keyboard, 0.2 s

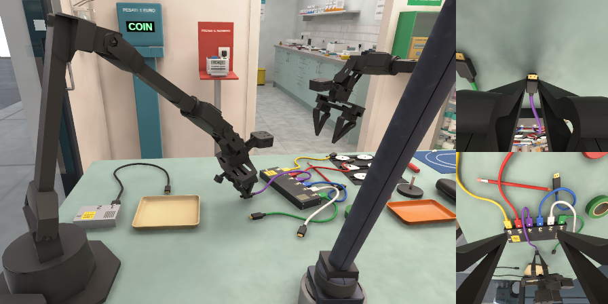R 278 280 804, -33 93 -15, 41 0 -91, 66. L 52 401 689, 33 92 22, -44 -6 90, 15. Camera 426, 1 38 92, 100 -1 0

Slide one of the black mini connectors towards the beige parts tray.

R> x1 L> a11 w24 e7 x4
